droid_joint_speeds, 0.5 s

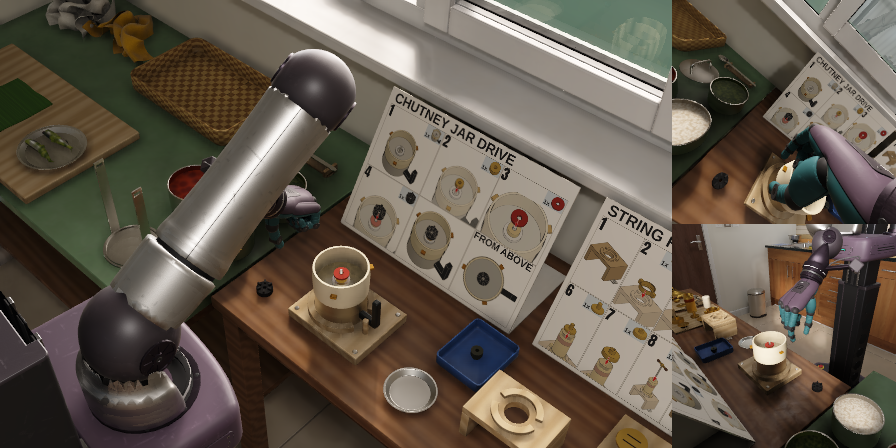R joints -5 58 37 112 55 -43 -54, 476 257 175, 0 0 -100, 98 17 0, 22, tips 15 21 125, 15 73 126, 7 44 74, -10 40 66, -22 39 59. Torso joints 821. Base. Camera -172 -655 1313, 45 55 -71, 77 -64 0

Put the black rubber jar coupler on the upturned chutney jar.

[-0.15, 0.57, -0.12, -0.28, -0.50, -0.09, 0.15, 0.77, 0.000, 0.000, 0.000, 0.000, 0.000, 0.000, 0.000, 0.000, 0.000, 0.000, 0.000, 0.000, 0.000, 0.000, 0.000, -0.001, 0.000, 0.000, 0.000]
